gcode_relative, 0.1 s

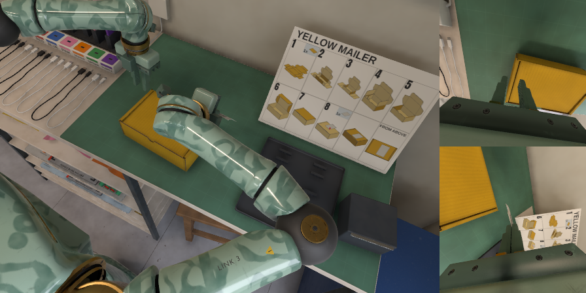R 572 -139 187, 72 3 -69, 69 3 72, 0. L 590 116 129, -7 2 -100, -1 -100 -2, 24. Base. Camera 171 -353 747, 49 23 -84, 51 -85 7

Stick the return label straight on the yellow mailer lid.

T1 G91 G1 X-8.7 Y25.2 Z-1.4 A0.0 B-1.3 C-0.2 S0.0
